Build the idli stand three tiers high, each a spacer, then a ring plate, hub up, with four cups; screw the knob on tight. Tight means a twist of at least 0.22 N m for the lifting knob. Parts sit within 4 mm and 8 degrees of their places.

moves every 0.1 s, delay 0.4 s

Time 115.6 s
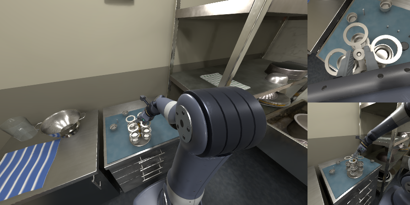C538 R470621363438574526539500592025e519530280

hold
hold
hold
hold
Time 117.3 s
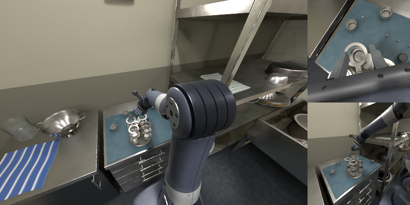C538 R457619375444580522537500593050e512533294

R479523539497498489500
R481525538497498489500
R484528538497499490500
R487530537497499491500
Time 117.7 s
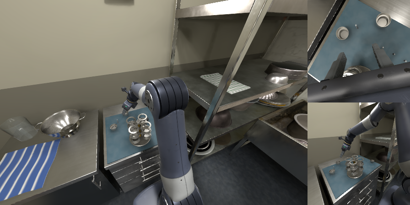C538 R443626391459590514534501594063e500544315

R490534535498499491500
R493534529499499492503
R496527519499499495500
R499519509
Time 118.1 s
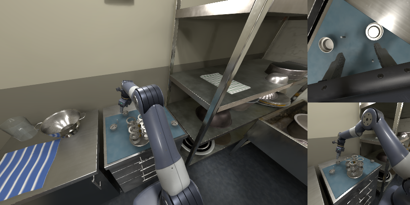C538 R435638408474596508532501595066e488564334

R501509503
R501502501
hold
hold
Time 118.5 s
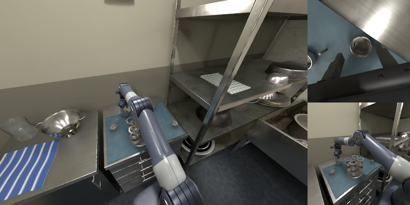C538 R432652419484599505531501595069e482582343

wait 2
R501499499
R501500499500500500497
R501506499
R502512499
R502513498
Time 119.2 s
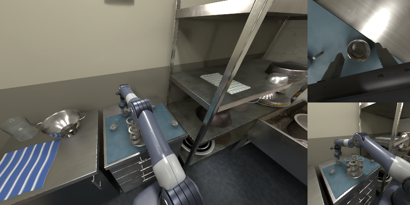C538 R432654420483598505531500595069e482582343

R502511498
R501506499
hold
hold
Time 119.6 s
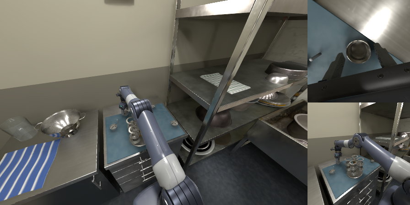C538 R433658419484599505531500595066e482583344

R501499499500500500478
hold
hold
hold
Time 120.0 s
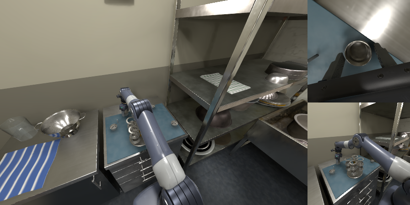C538 R433660419483598505531500595066e482583344

hold
hold
hold
hold
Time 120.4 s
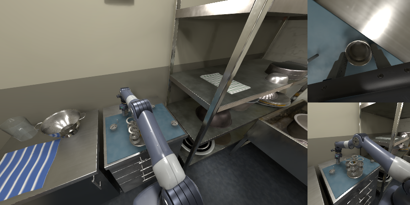C538 R433660419484599505531500595053e482583344

hold
hold
R501498499
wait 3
R501486498
R503472496
R506460490
R510454481
R514454473
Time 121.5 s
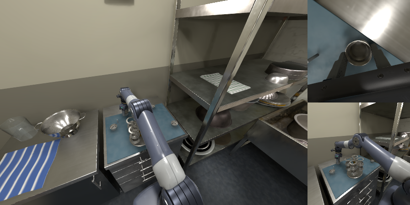C538 R433659419484599505531500595053e482582343

R517458467
R519463464
R521466461
R521471459
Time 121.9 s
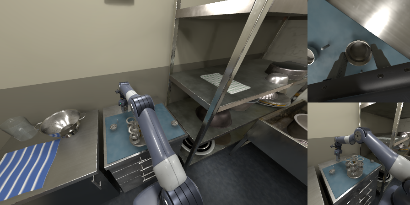C538 R436642413483598505531500595053e486567335

R522472457
R523475456
R523479456
R523484455
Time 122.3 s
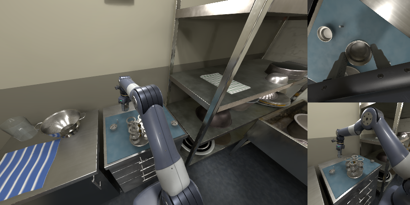C538 R444626397483598506531500595053e495548319

R522492458
R516502470
R508510484
R503509494
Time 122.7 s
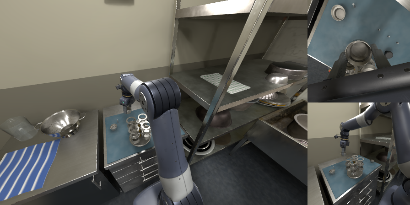C538 R454616378483598506531500595053e504536301

hold
hold
hold
hold
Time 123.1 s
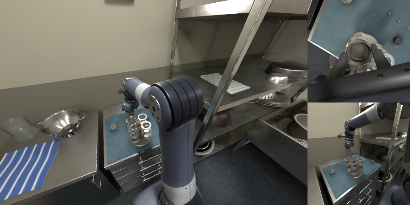C538 R459618367483598505531500595053e508533295

R500505500
R499510500
R500512500
R501511499
R501508499
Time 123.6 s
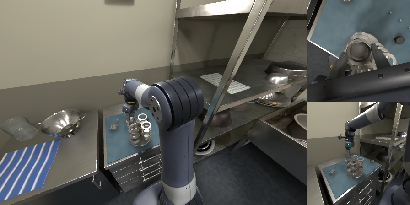C538 R459618367484598505531500595053e508534295

R500505500500500500510
hold
R501500500
hold
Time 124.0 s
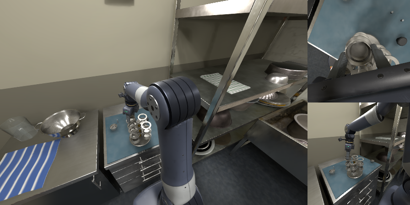C538 R459624367484599505531500595053e507534296

hold
hold
hold
hold
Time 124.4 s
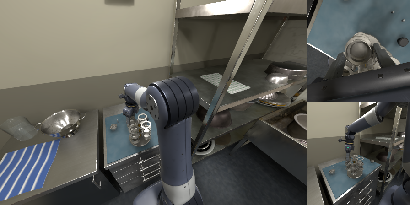C538 R459625367484599505531500595063e507534297

hold
hold
R502490499
R506482499
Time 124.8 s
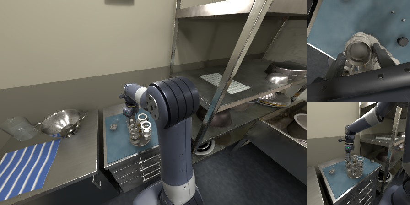C538 R459625367484599505531500595063e507534297

R522482497500498500500
R539487496500495499500
R550493497499493498500
R553499500499492497503
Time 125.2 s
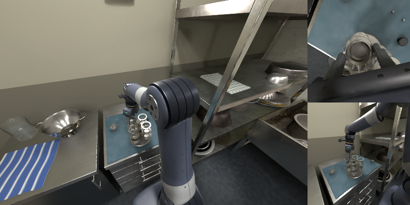C538 R459622367484599505531500595063e508534295

R554505504499491497500
R553509506499491497500
R552513509500491496500
R550515511500490496500
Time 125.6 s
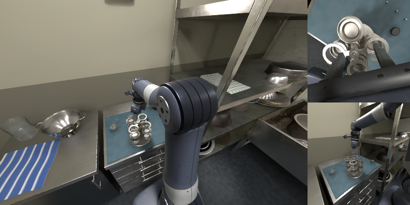C538 R476617366485599503523500597063e514532290

R550519514500490496500
R548521516500490496503
R545523518500490496500
R543526520500491496500
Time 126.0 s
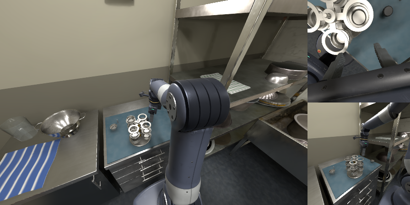C538 R499622370489599501509500600066e518532293

R539529521501491497500
R537532521501491497500
R532535521501492497500
R525535519501494497500
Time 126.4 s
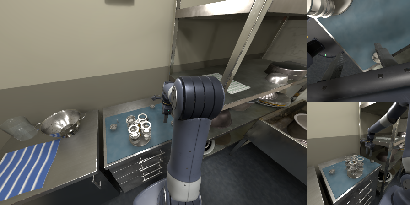C538 R519631377495600499494500600069e522536304

R516528512501496498500
R508520506
R502510502
hold
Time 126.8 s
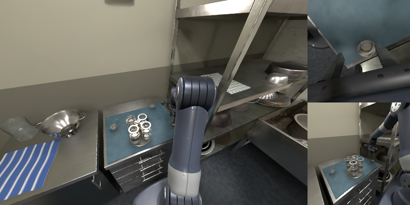C538 R534646386498600499482500598069e527543318

hold
hold
hold
hold
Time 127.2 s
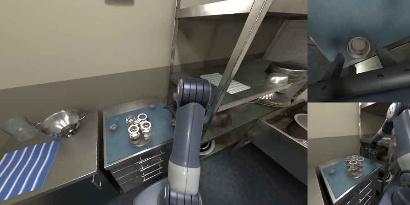C538 R538654389500600500479500598069e528545321

hold
R499500500
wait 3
R501506499
R501513499500500500497
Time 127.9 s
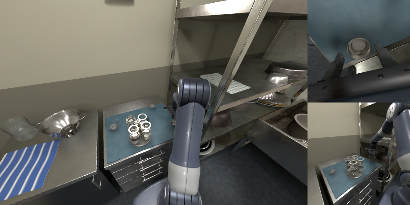C538 R537654389500600500479500598069e528545322

R501515499
R501512499
R500507499
hold
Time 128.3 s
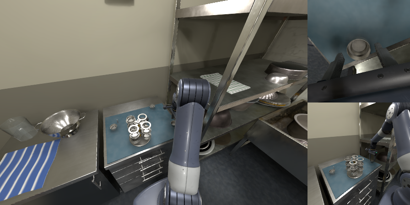C538 R538657389500600500479500598066e528546323

hold
R500499500500500500478
hold
hold
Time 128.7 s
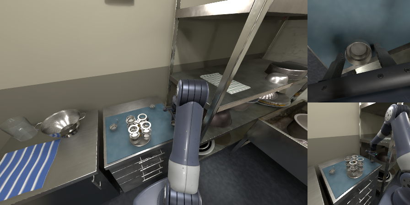C538 R538660389500600500479500598066e529547325

hold
hold
hold
R500488498
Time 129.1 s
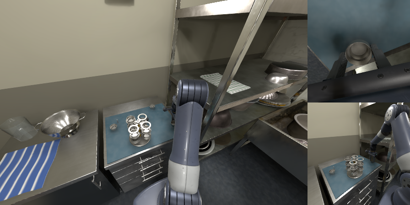C538 R538660389500600500479500598052e529548325

R499476496
R495464490
R490459483
R484459476
R480463472
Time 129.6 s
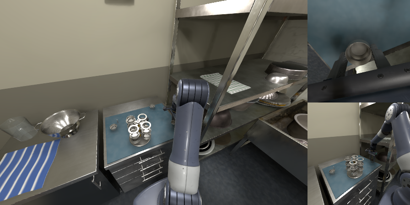C538 R537655388500600500479500598052e528545322

R476467471
R472470471
R468474472
R465476473
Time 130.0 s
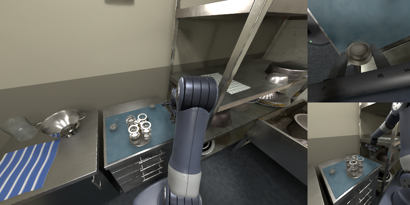C538 R531638379500600500479500598052e524537307

R462477476
R461479479
R457481482
R456484485
